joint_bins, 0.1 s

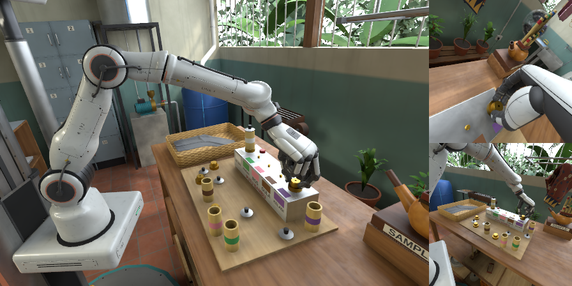R joints -12 25 88 -53 55 57, 748 57 137, 1 1 -100, 79 -61 0, 22, tips 22 42 177, 35 84 178, 9 86 178, -14 61 80, -31 60 72. Torso joints 434. Base. Camera 518 -566 568, -3 91 -42, 100 0 -7

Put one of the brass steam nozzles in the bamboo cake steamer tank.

125 139 111 118 160 142 13 128 128 128 128 128 128 128 128 128 128 128 128 128 128 128 128 128 128 128
